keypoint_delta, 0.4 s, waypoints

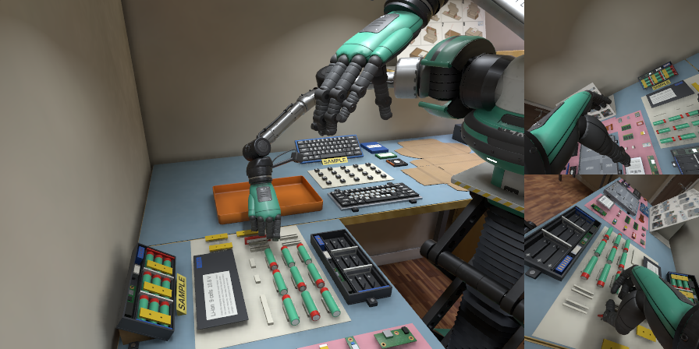R 15 491 709, 4 99 10, 13 10 -99, 4, tips 17 33 107, 18 61 108, 6 44 74, -10 40 66, -21 39 59. L 126 122 458, 0 100 0, 90 0 44, 96, tips 15 12 123, 21 -106 124, 4 -106 125, -13 -107 122, -28 -104 102. Base. Camera 531, -1 41 91, 100 3 0

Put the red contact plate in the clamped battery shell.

R469513521485501496484501505t500500500i500500500m500500500l501501500 L500500500 B500500500
